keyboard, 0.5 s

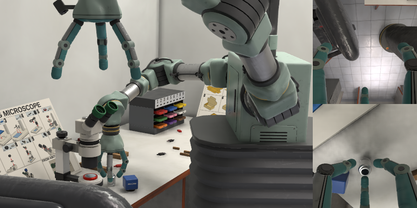R -146 599 1625, 0 100 0, 0 0 100, 42, tips 0 -30 146, 25 15 146, -25 14 147. L -107 132 930, 1 100 0, 0 0 100, 142, tips 0 82 147, 71 -41 147, -71 -41 147. Base. Camera 638, 0 21 98, 100 -2 0

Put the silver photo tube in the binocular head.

R> f3 w1 x14 thumb 0 5 0 index -5 -3 0 middle 5 -3 0
